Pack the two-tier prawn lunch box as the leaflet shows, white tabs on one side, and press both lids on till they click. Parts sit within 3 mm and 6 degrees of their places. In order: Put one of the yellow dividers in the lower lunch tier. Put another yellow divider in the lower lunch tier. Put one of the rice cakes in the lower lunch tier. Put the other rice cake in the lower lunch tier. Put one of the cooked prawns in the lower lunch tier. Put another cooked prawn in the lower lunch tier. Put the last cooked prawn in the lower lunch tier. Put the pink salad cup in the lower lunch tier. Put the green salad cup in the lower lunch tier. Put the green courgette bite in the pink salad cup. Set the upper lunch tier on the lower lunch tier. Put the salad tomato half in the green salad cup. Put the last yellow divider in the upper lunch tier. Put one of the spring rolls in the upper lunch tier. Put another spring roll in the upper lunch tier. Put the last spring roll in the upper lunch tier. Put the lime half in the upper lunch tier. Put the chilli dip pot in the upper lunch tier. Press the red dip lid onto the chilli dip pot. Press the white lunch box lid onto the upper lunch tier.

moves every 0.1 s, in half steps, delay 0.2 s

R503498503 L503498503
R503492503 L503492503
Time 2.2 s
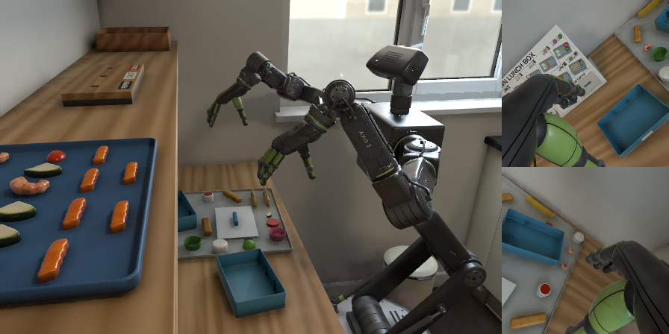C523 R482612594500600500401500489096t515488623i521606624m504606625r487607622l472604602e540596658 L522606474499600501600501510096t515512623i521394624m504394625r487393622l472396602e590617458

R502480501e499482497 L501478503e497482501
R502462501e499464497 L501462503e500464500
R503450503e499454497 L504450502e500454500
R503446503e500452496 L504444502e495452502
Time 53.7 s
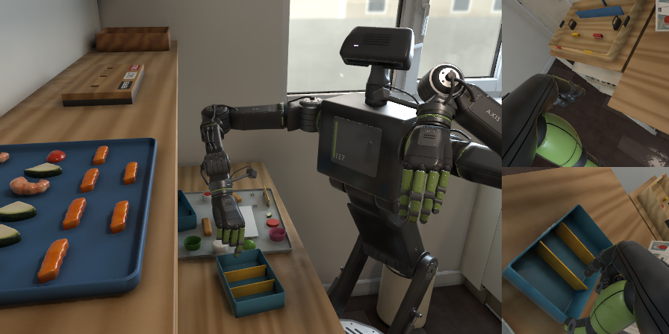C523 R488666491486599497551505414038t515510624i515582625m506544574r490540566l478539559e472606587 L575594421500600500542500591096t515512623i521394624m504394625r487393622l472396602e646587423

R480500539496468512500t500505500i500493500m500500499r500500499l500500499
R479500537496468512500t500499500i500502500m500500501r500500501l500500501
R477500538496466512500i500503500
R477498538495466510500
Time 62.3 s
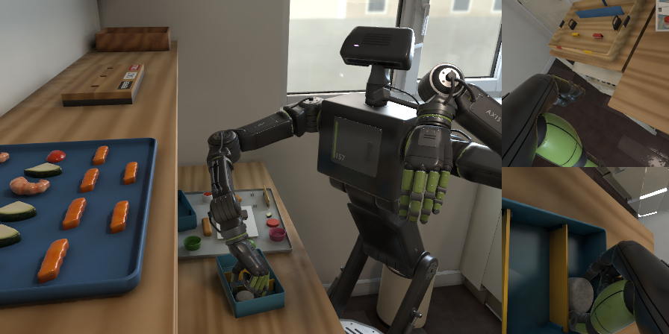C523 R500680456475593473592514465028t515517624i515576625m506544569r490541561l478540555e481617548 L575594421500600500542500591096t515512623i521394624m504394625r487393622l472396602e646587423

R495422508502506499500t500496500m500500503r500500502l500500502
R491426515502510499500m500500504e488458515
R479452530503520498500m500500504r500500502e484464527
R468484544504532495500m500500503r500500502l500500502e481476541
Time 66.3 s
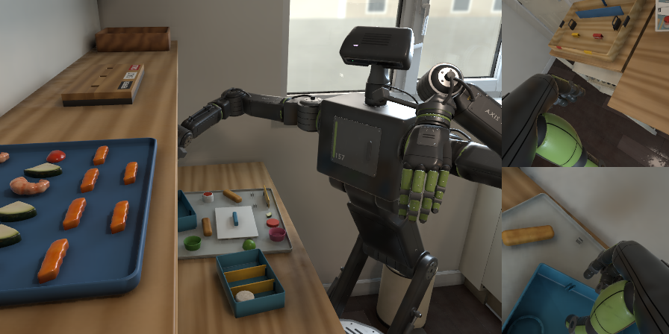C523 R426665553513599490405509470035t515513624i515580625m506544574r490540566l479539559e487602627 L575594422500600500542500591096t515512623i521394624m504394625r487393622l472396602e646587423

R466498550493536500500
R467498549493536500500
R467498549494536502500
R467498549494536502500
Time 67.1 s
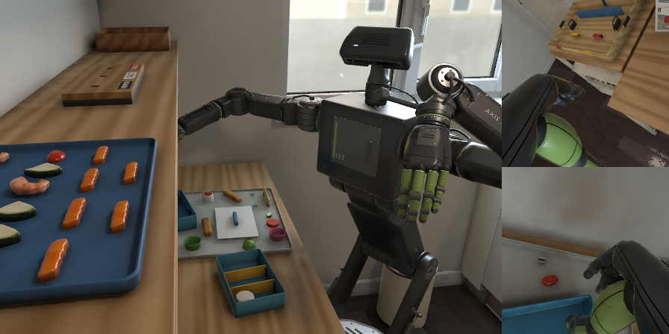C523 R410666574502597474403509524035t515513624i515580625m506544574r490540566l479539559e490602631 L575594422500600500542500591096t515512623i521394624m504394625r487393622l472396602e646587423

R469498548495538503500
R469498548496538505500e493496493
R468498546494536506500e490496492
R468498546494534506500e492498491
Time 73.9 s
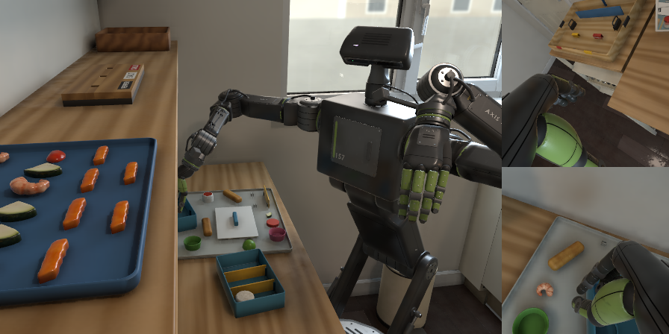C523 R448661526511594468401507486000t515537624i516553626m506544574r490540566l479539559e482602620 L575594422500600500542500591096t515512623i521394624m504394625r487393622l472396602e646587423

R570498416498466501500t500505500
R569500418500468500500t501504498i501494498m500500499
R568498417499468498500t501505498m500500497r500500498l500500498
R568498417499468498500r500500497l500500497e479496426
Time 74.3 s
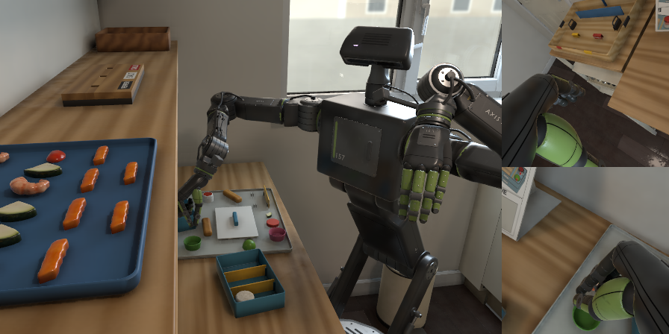C523 R462661510518594471407506465000t515540625i516553626m506544574r490540566l479539559e478602611 L575594421500600500542500591096t515512623i521394624m504394625r487393622l472396602e646587423

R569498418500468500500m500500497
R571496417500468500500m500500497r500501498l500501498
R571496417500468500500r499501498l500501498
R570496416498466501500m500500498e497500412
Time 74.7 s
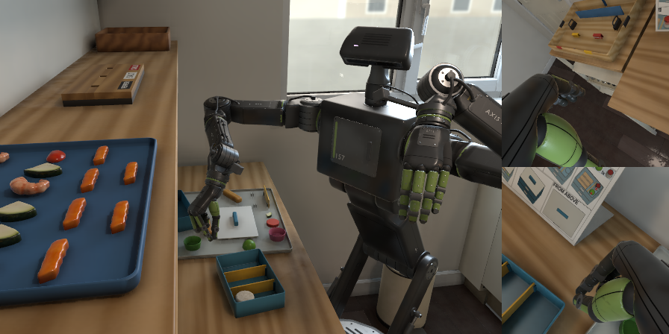C523 R477661491525594476418507443000t515540624i517551625m506544571r491540563l479539557e473602595 L575594421500600500542500591096t515512623i521394624m504394625r487393622l472396602e646588423

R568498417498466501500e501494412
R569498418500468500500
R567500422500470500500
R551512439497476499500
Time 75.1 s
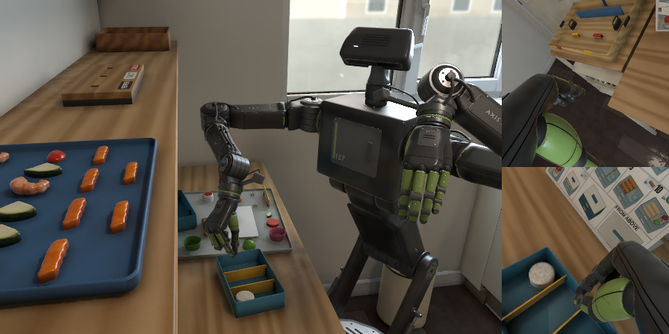C523 R494661471531594485438507422000t515540624i517551625m506544568r490541561l478540555e473602571 L575594421500600500542500591096t515512623i521394624m504394625r487393622l472396602e646588423

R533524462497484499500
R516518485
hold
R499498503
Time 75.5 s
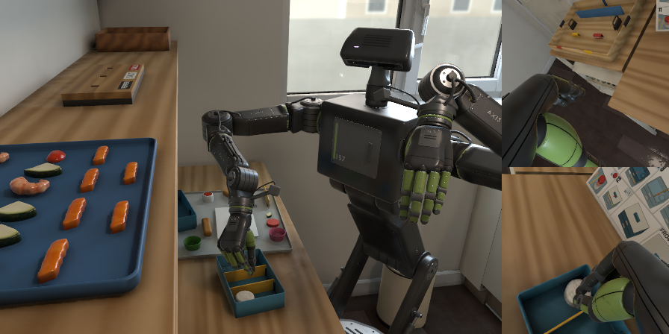C523 R503665461533594488448507415000t515540624i517551625m506544568r490541561l478540555e475605560 L575594421500600500542500591096t515512623i521394624m504394625r487393622l472396602e646588423

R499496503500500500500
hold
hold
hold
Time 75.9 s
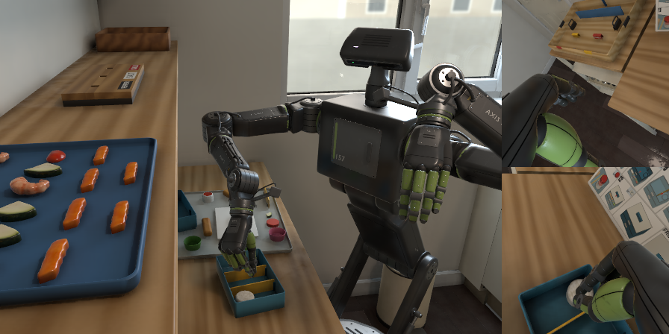C523 R503665461533594488448507415000t515540624i517551625m506544568r490541561l478540555e475605560 L575594421500600500542500591096t515512623i521394624m504394625r487393622l472396602e646588423

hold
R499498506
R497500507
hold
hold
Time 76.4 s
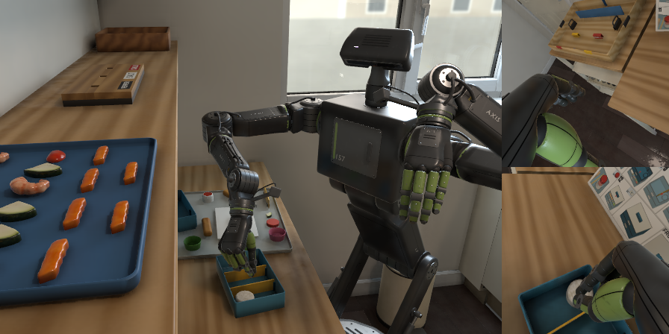C523 R503665461533594488448507415000t515540624i517551625m506544568r490541561l478540555e475605560 L575594421500600500542500591096t515512623i521394624m504394625r487393622l472396602e646588423

hold
R483498525500506500500t500503499i500497499e495496522
R462498552500514500500t500493500i499508501m500500502r500500501l501500501e489494550
R448496571500520500500t500479500i498523501m500500505r500500502l500500502e485492573
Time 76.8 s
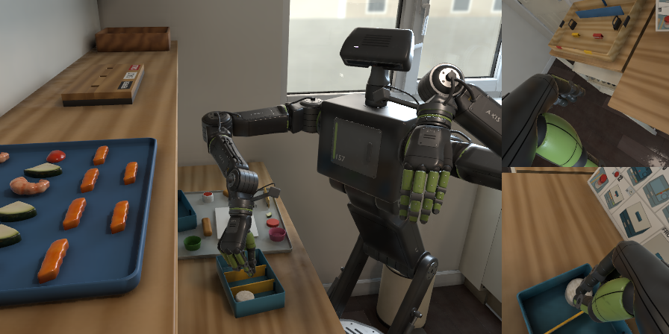C523 R502665461533594488448507415000t515540624i517551625m506544568r490541561l478540555e475605560 L575594421500600500542500591096t515512623i521394624m504394625r487393622l472396602e646588423

R441500582500524500500t500474500i499525500m500500506r500501503l500500503e489502583
R436498586500524500500i499522499m500500502r500500502l500500502e493500590
R436496583500524500500m500500501r500500502l500500502e498494587
R439500583500524500500e504496581
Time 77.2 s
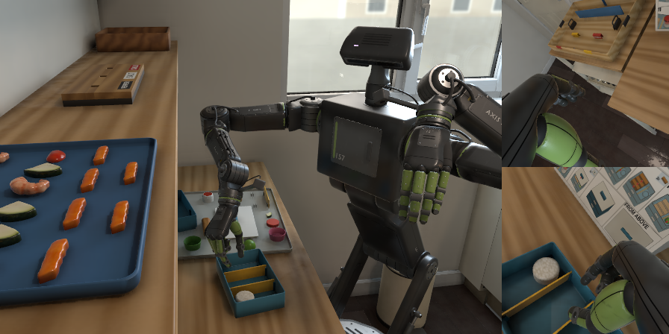C523 R490665477530594483435507424025t515519625i515573626m506544574r490541563l478540557e472604575 L575594421500600500542500591096t515512623i521394624m504394625r487393622l472396602e646587423

R436498583500524500500m500500501r500500502e509496585
R435498584500524500500r500499501l501499501e514500581
R438498585500526500500r500499501e518498576
R438500585502526499500e520496573
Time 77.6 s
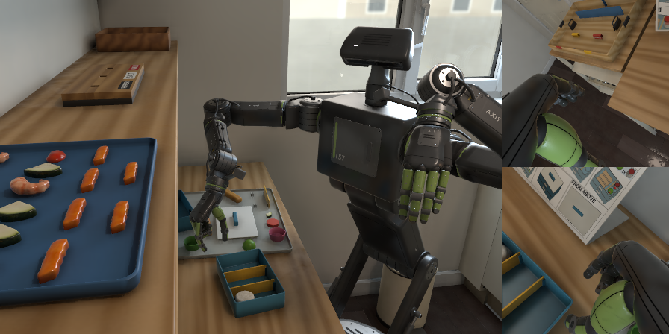C523 R474665497526594476421506439035t515513624i515581625m506544574r490541566l478540559e474603599 L575594421500600500542500591096t515512623i521394624m504394625r487393622l472396602e646587423

R436498583500524500500e523494566
R436500583500524500500
R438496582500524500500
R439498583500524500500
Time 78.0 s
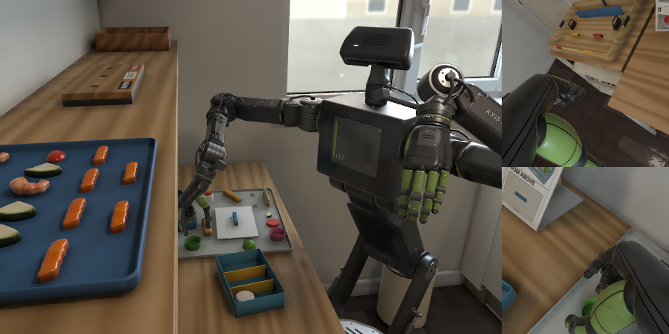C523 R461665513522594472412507454035t515513624i515581625m506544574r490540566l479539560e478603611 L575594422500600500542500591096t515512623i521394624m504394625r487393622l472396602e646588423

R438498582500524500500
R438500582500526500500
R438498582500526500500
R438498582500524500500
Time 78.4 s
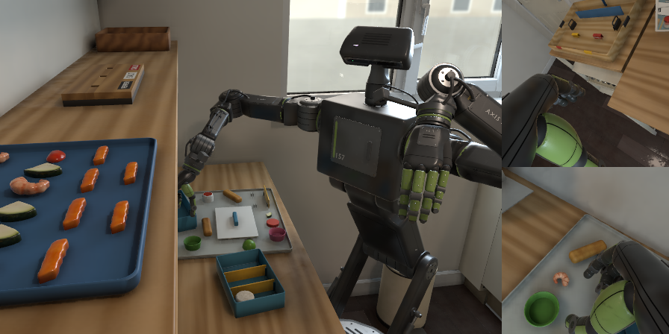C523 R445665533516594468404507473035t515513624i515581625m506544574r490540566l479539560e486602626 L575594422500600500542500591096t515512623i521394624m504394625r487393622l472396602e646587423

R438498582501524502500
R439498583501524502500
R438498582500524500500
R438498582500526500500
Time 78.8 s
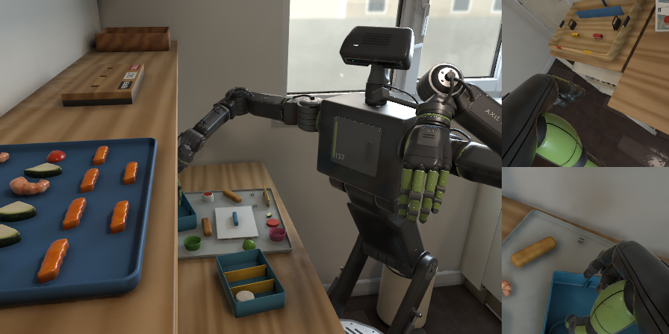C523 R431665550509594466401507492035t515513624i515581625m506544574r490540566l479539560e491602633 L575594422500600500542500591096t515512623i521394624m504394625r487393622l472396602e646587423

R438496582500526500500
R438496582500524500500
R440496581501524502500
R440498581501526502500
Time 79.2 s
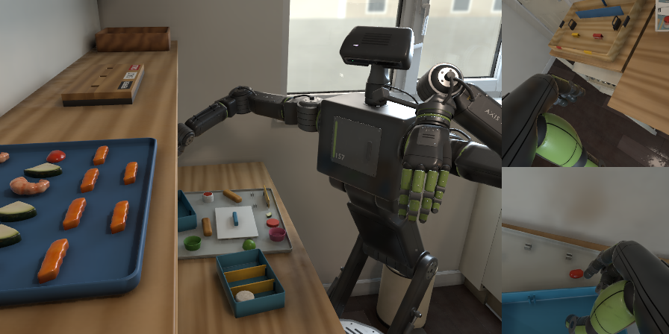C523 R416665568503594465401508510035t515513624i515581625m506544574r490540566l479539560e493602635 L575594422500600500542500591096t515512623i521394624m504394625r487393622l472396602e646587423

R440498581501526502500
R440496581501524502500
R442496580500524500500
R450496570500522500500e484496482 Le498500501
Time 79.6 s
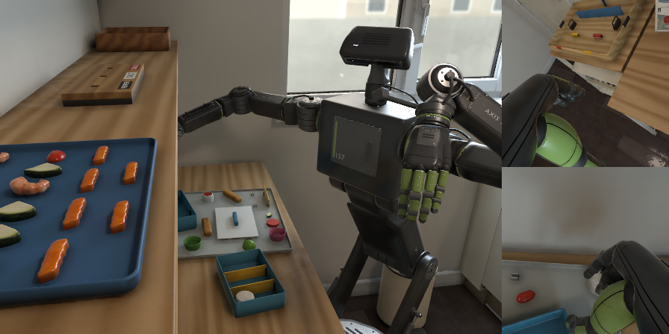C523 R404665584497594465404507527035t515513624i515581625m506544574r490540566l479539560e493602635 L574594422500600500542500591096t515512623i521394624m504394625r487393622l472396602e646587423

R459496555501518502500
R477492531
hold
R503496501
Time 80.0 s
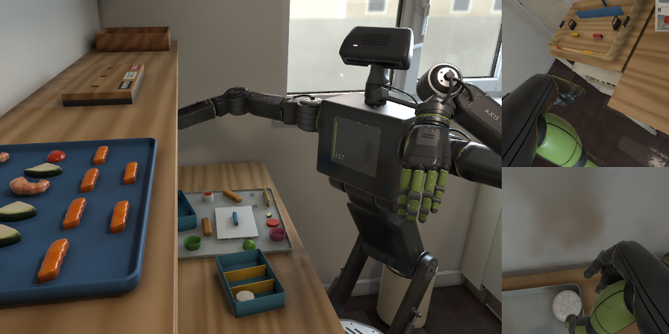C523 R393665598493594466409507541035t515513624i515581625m506544574r490540566l479539560e490602631 L574594422500600500542500591096t515512623i521394624m504394625r487393622l472396602e646587423

hold
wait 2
R503496498
R504496495
hold
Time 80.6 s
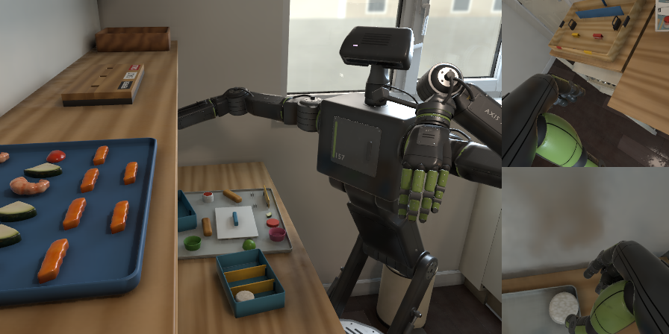C523 R393665598492594466409507541035t515513624i515581625m506544574r490540566l479539560e490602631 L575594422500600500542500591096t515512623i521394624m504394625r487393622l472396602e646587423

hold
hold
R505520490
R504542481
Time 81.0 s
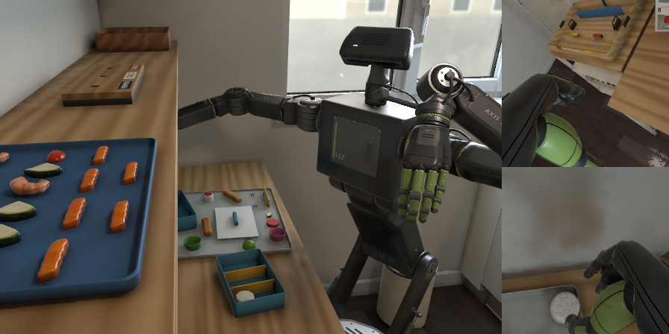C523 R393665598492594466409507541035t515513624i515581625m506544574r490540566l479539560e490602631 L575594422500600500542500591096t515512623i521394624m504394625r487393622l472396602e646587423

R504550483
R504546491
R503536498
R503524498
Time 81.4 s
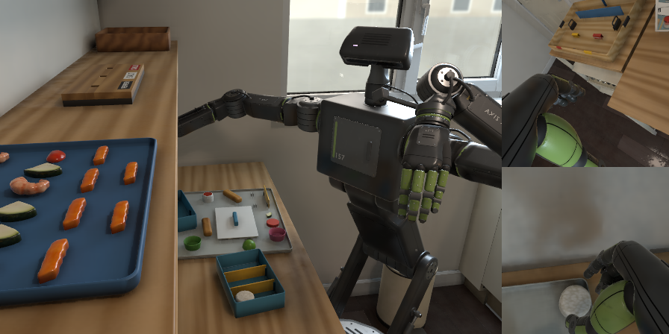C523 R393676594492594466409507541035t515513624i515581625m506544574r490540566l479539560e487604628 L574594422500600500542500591096t515512623i521394624m504394625r487393622l472396602e646587423

R503510501
R503500501
hold
Rt500505500i500495500
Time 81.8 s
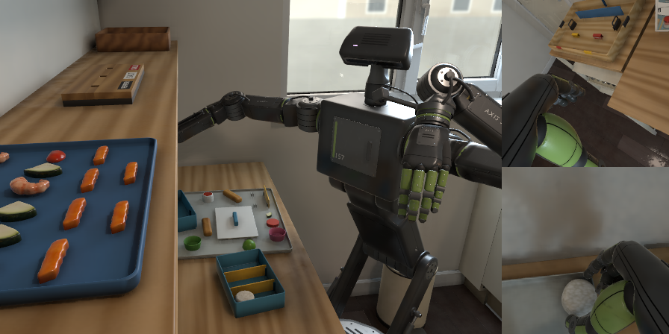C523 R393679594492594466409507541035t515513624i515581625m506544574r490540566l479539560e487605627 L575594422500600500542500591096t515512623i521394624m504394625r487393622l472396602e646587423

hold
Rt500505500i500495500
Rt500504500i500495500
Rt500504500i500495500
Ri500495500
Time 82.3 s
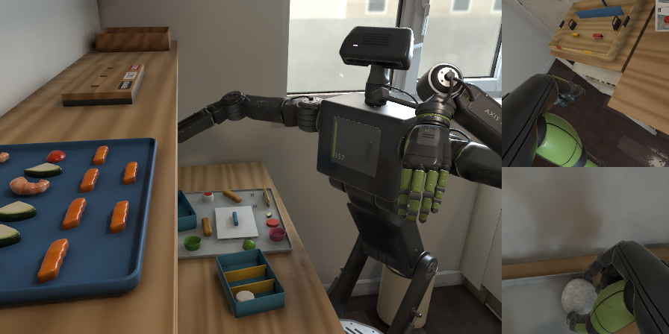C523 R393679594492594466409507541026t515518624i515575626m506544574r490540566l479539560e487605627 L575594422500600500542500591096t515512623i521394624m504394625r487393622l472396602e646587423

hold
Rt501503499i501496499m500500497r500500497l500500498
Rt501506499i501494499
Rt500506499m500500497r500500497l501500497
Rm500500497r500501498
hold
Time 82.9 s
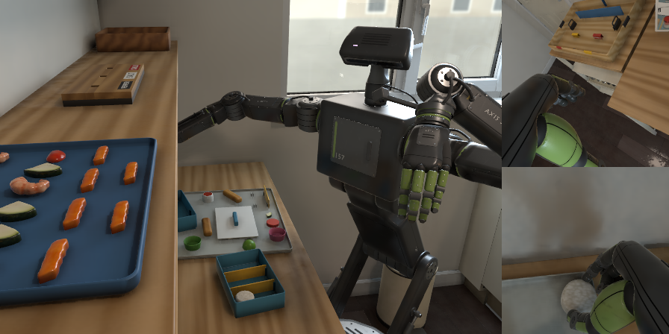C523 R393679594492594466409507541025t515519624i515573625m506544571r490540563l479539557e487605627 L574594422500600500542500591096t515512623i521394624m504394625r487393622l472396602e646587423

Rm500500498r500501498l500501498
R503494501
R503486501
R502474499
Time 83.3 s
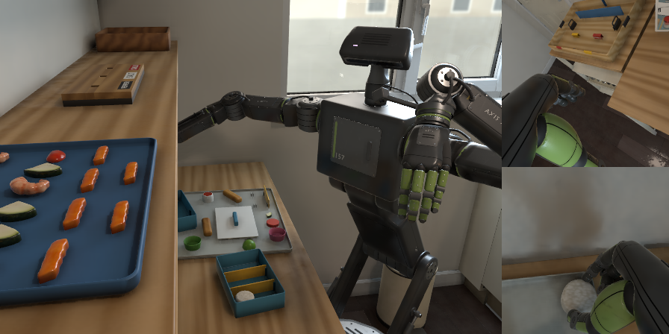C523 R393679594492594466409507541025t515519624i515573625m506544569r490541561l479540555e487605627 L575594422500600500542500591096t515512623i521394624m504394625r487393622l472396602e646587423

R502458499
R503450501
R504466500
hold
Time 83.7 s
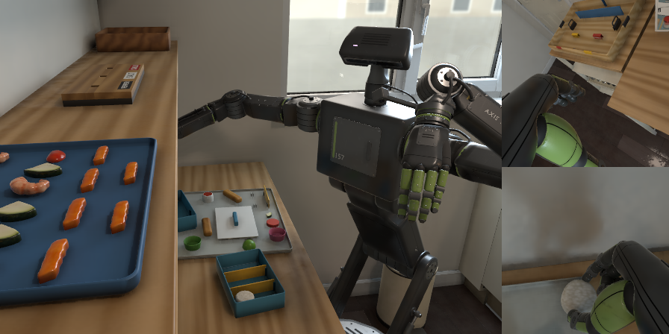C523 R393672594492594466409507541025t515519624i515573625m506544568r490541561l479540555e488604629 L574594422500600500542500591096t515512623i521394624m504394625r487393622l472396602e646587423

hold
hold
hold
R503466498
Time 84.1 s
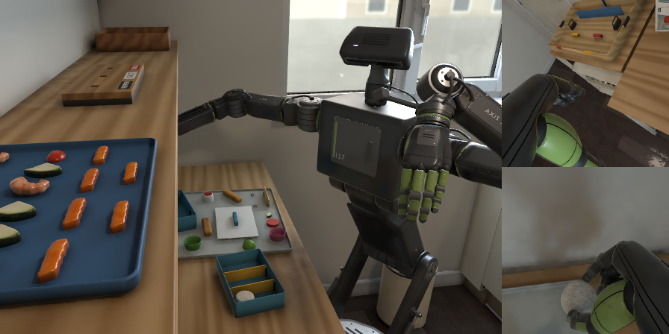C523 R393671594492594466409507541025t515519624i515573625m506544568r490541561l479540555e488603630 L575594422500600500542500591096t515512623i521394624m504394625r487393622l472396602e646587423

R509440492500498500500
R532448465500490500500
R555472437500480500500
R565486419500476500500
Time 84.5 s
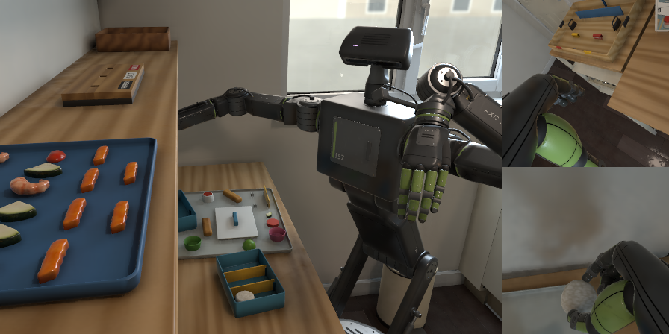C523 R396663591493594466408507538025t515519624i515573625m506544568r490541561l479540555e490602632 L574594422500600500542500591096t515512623i521394624m504394625r487393622l472396602e646587423

R570494416500474500500
R570498416500472500500
R570498416499474498500
R570498416499474498500t501506499
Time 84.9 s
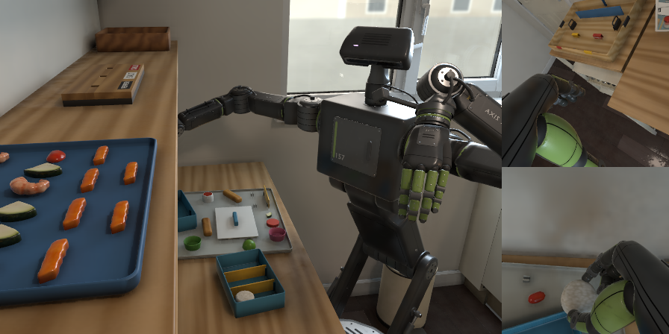C523 R411661573499594466402506519025t515519624i515573625m506544568r490541561l479540555e493602635 L575594422500600500542500591096t515512623i521394624m504394625r487393622l472396602e646587423

R570498416500472500500
R570498416500472500500e488496489
R570496416499474498500e484494482
R570496416497474499500e481496477
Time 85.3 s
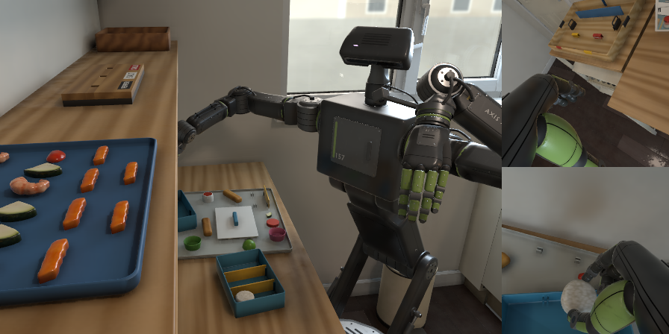C523 R424661557505594466400506502024t515519624i515573625m506544568r490541561l479540555e492602634 L575594422500600500542500591096t515512623i521394624m504394625r487393622l472396602e646587423

R570500416500474500500e478500473
R570496416500474500500e474502467
R570498416500474500500e471500462
R568496417500472500500
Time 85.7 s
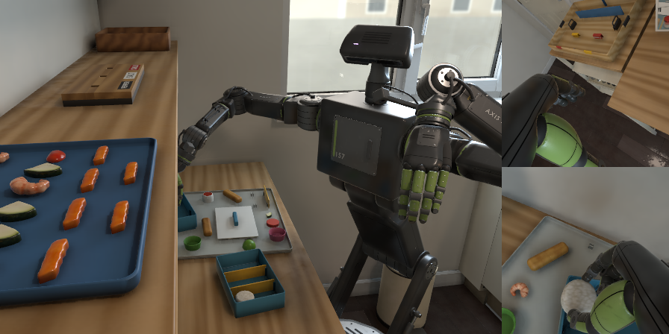C523 R441661536513594468402507480024t515519624i515573625m506544568r490541561l479540555e487601627 L575594422500600500542500591096t515512623i521394624m504394625r487393622l472396602e647587423

R568496417500472500500
R570498416499474498500
R570498416499474498500
R570496416500474500500e471496431
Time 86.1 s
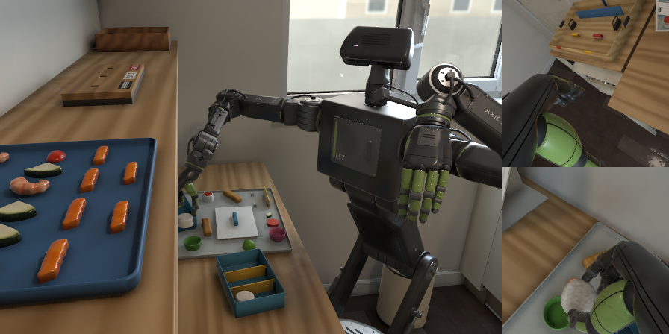C523 R456661517520594472409507460024t515519624i515573625m506544568r490541561l479540555e480602617 L575594422500600500542500591096t515512623i521394624m504394625r487393622l472396602e646587423

R571498417500474500500e473494424
R568496417498474501500
R568498417498474501500
R568498417500474500500t501505500i500495499
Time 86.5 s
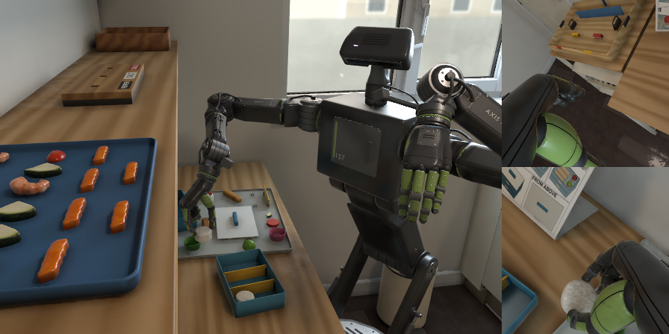C523 R472661498525594476418507443024t515519624i515573625m506544568r490541561l479540555e474601601 L575594421500600500542500591096t515512623i521394624m504394625r487393622l472396602e646587423

R570498416500474500500e489498412
R570496416500474500500e494494409
R569496418498474501500e502498409
R569498418498474501500
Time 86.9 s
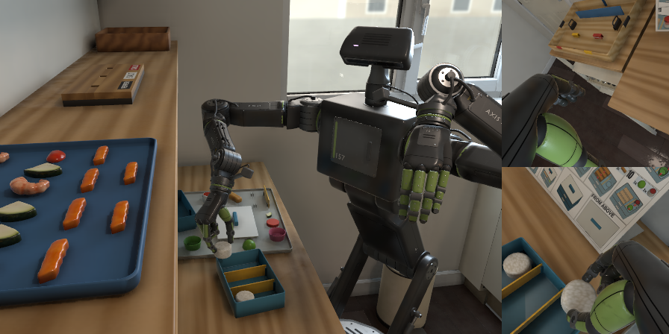C523 R487661480529594482432507427025t516519625i515573625m506544568r490541561l479540555e472601581 L575594421500600500542500591096t515512623i521394624m504394625r487393622l472396602e646588423

R566498421499476498500
R551512439499480498500
R535526461498488501500t499503499i500497500
R516520485498494501500t499503500i500498501m500500506r500499505l500499505
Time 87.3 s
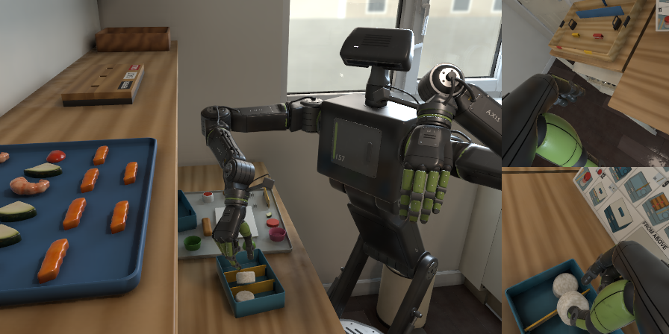C523 R500661464532594487445507417018t516523624i515569625m506544568r490541561l479540555e474602566 L575594421500600500542500591096t515512623i521394624m504394625r487393622l472396602e646588423

Ri500498501
Rt500502501i500497501
Rt499503500i500495500
R501498502t499504500i500494500
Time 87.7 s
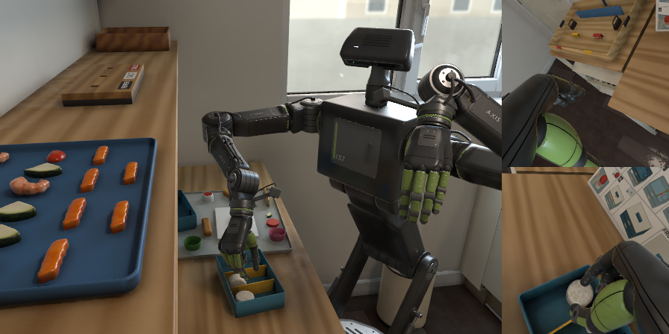C523 R503665461532594488448507415014t515526624i515567626m507543574r490540566l478539559e475605560 L575594421500600500542500591096t515512623i521394624m504394625r487393622l472396602e646588423

Rt500505500i501493500
R499498503t500504500i501494500
Rt500504500i501493500
Rt500504500i500494500
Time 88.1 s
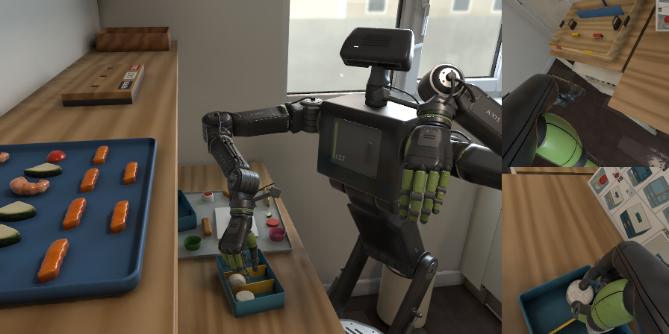C523 R503665461532594488448507415005t515531624i516559626m506544574r490540566l478539560e475605560 L575594421500600500542500591096t515512623i521394624m504394625r487393622l472396602e646588423

Rt500504500i500493499
Rt500504500
Rt500505500
R496498505501496502500t500490500i498515500
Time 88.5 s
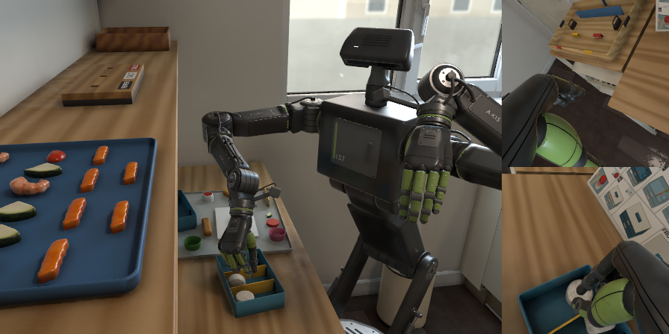C523 R503665461532594488448507415000t515536624i517551625m506544574r490540566l478539560e475605560 L575594421500600500542500591096t515512623i521394624m504394625r487393622l472396602e646588423

R492496510503488508500t500483500i498525501
R485494514503482512500i499520500e498480504
R482494516504476514500
R480494517503472517500
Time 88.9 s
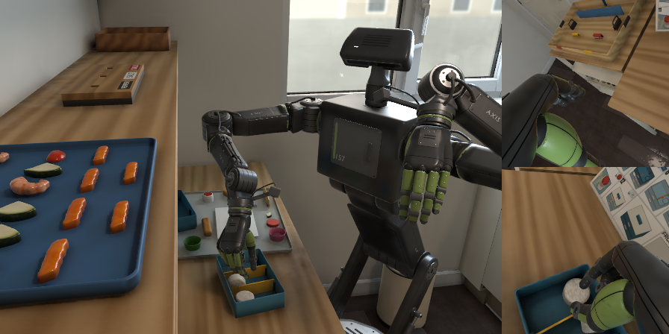C523 R501665462529595492455506411020t515523625i515571626m506544574r490540566l478539560e475603561 L575594421500600500542500591096t515512623i521394624m504394625r487393622l472396602e646588423

R480494517502472518500
R481494519502472518500
R481494519502472518500
R481494519501472516500
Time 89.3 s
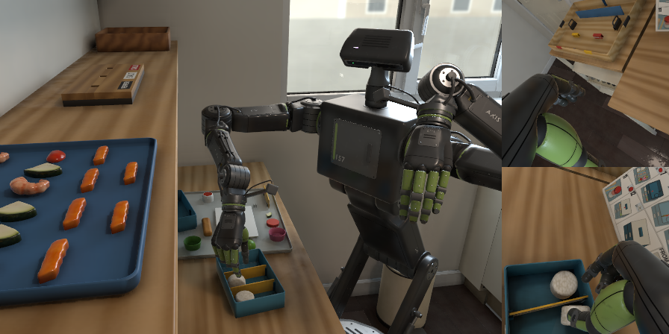C523 R496664465518598498471503404024t515520624i515573626m506544574r490540566l478539560e474600562 L575594421500600500542500591096t515512623i521394624m504394625r487393622l472396602e646588423

R482494521499472517500e497488514
R481494519498474515500e497490514
R484496515497478514500e498494511
R491500513499486510500 Le497504499
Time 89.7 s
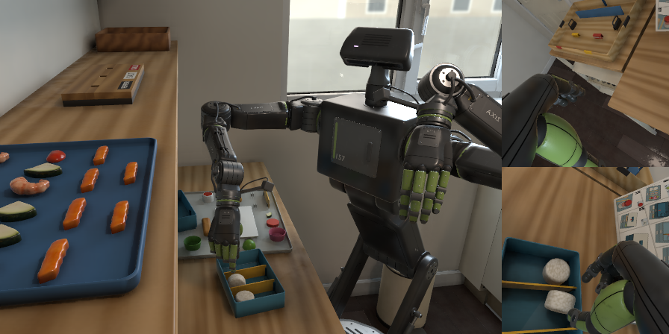C523 R491663469504600500494501400024t515520624i515573626m506544574r490540566l478539560e474598567 L575594421500600500542500591096t515512623i521394624m504394625r487393622l472396602e647587423

hold
R500498504500498500500
hold
R499498503
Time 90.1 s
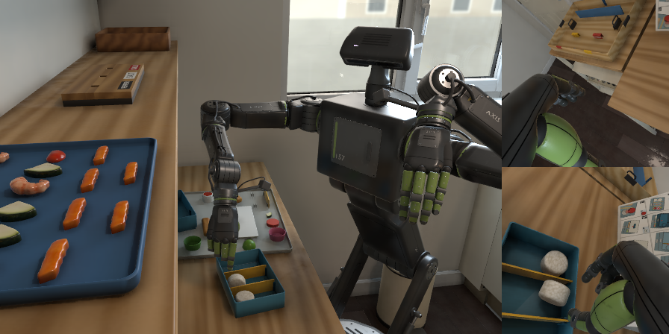C523 R490663471500600500501500400024t515520624i515573626m506544574r490540566l478539560e473598568 L575594421500600500542500591096t515512623i521394624m504394625r487393622l472396602e646587423

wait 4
R500498504
hold
hold
hold
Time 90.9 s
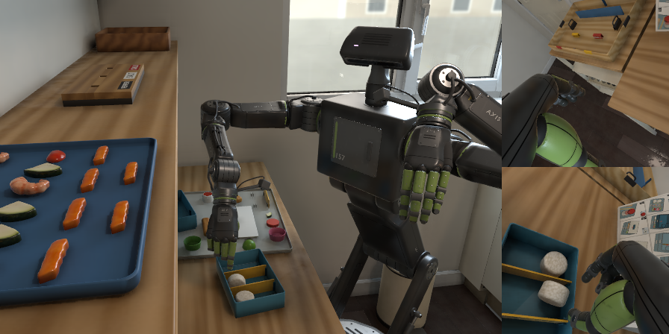C523 R490663471500600500501500400024t515520624i515573626m506544574r490540566l478539560e473598568 L575594421500600500542500591096t515512623i521394624m504394625r487393622l472396602e647587423

R513516499493496500500
R526534496488492500500
R522540498490494499500e501524497
R512536500
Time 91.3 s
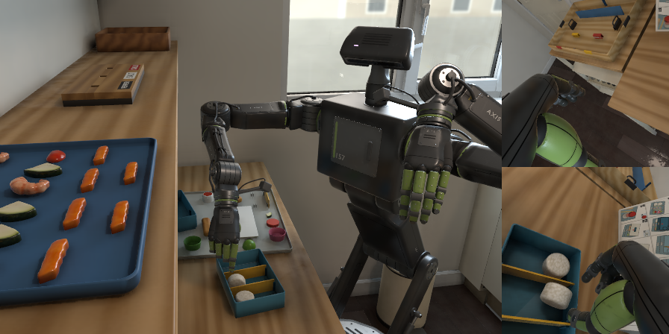C523 R492666470500600497503497400024t515520624i515573626m506544574r490540566l478539560e473599568 L575594421500600500542500591096t515512623i521394624m504394625r487393622l472396602e647587423

R504532502
R499524503498500501500
R499512503
hold
